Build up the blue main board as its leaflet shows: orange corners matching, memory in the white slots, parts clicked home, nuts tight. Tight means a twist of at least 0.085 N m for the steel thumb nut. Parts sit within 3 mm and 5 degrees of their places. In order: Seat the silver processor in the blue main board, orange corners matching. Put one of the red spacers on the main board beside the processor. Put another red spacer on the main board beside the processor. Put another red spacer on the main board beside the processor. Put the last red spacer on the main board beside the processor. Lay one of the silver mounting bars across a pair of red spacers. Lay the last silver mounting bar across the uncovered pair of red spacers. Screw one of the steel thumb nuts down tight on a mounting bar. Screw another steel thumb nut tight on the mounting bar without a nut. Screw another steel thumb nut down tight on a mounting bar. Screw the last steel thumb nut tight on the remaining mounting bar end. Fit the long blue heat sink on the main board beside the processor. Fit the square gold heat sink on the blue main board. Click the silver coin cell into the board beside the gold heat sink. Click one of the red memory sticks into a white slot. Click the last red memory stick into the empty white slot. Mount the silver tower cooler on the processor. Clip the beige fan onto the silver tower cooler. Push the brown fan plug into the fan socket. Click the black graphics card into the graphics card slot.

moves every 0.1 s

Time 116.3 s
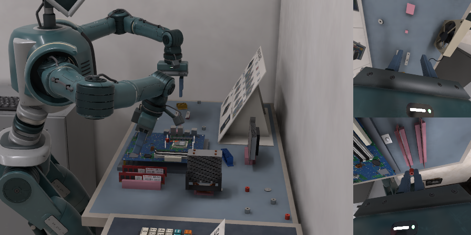C520 R471654612465594503490500400011e456592544 L495650733500600501400500509048e442589785

R520493549
R520497548
R521501549
R521506549
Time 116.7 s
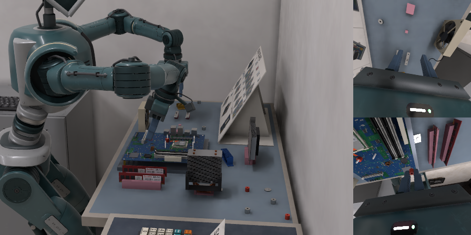C520 R479652633465594503490500401011e475586561 L495650733500600501400500509048e442589785

R520510547e531498543
R519513544e527501544
R517514537e520504536
R512514524
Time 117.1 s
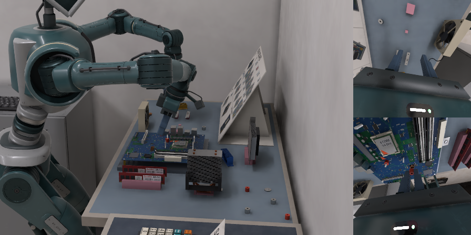C520 R487657652465594503490500401011e487586580 L495650733500600501400500509048e442589785

R507513512
R503509504
hold
hold
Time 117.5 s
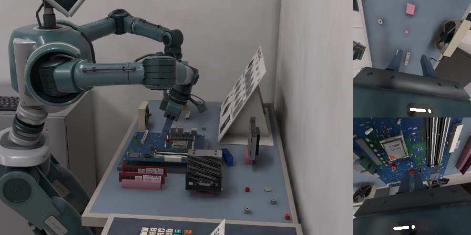C520 R488661655465594504490500401011e489588583 L495650733500600501400500509048e442589785

hold
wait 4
R501503499
R501506498
R501507498
